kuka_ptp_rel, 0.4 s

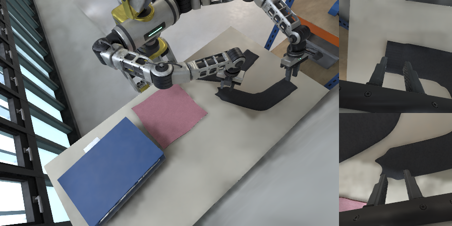R joints 94 -15 -96 55 -83 86 -48, 456 133 67, 1 0 -100, 89 45 0, 33. L joints 106 46 -126 60 -67 54 -1, 621 397 66, 37 -5 -93, -14 -99 0, 33. Torso joints 322. Base. Camera 724 -338 883, -39 19 -90, 63 77 -11

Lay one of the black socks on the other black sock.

R: PTP_REL {A1 -0.95, A2 0.15, A3 -0.64, A4 0.65, A5 -0.55, A6 -0.91, A7 0.50}
L: PTP_REL {A1 -1.36, A2 -0.52, A3 0.22, A4 -0.86, A5 0.18, A6 -0.79, A7 -0.11}
